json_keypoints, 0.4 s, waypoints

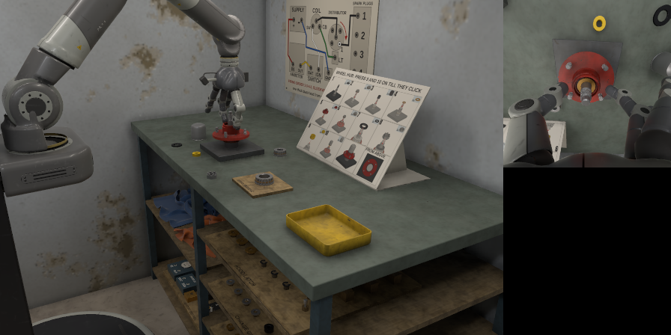R 653 129 112, -1 0 -100, 7 100 0, 68, tips 0 -47 176, 30 124 157, 0 45 178, -30 122 159. Base. Camera -48 -1168 484, 48 80 -35, 85 -52 -1
{"arm": {"points": [653.5, 129.1, 232.1, 649.8, 85.2, 112.1, 655.8, 173.0, 112.1], "thumb": [0.0, -46.6, 176.0], "index": [30.3, 124.4, 157.0], "middle": [0.0, 44.7, 178.2], "ring": [-30.3, 122.4, 159.1]}, "base": [0.0, 0.0, 0.000]}

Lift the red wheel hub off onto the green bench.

{"arm": {"points": [652.6, 128.0, 217.8, 649.0, 83.9, 97.7, 655.2, 172.7, 97.9], "thumb": [0.0, -46.9, 176.1], "index": [30.3, 124.0, 157.4], "middle": [0.0, 45.3, 178.2], "ring": [-30.3, 125.2, 156.4]}}
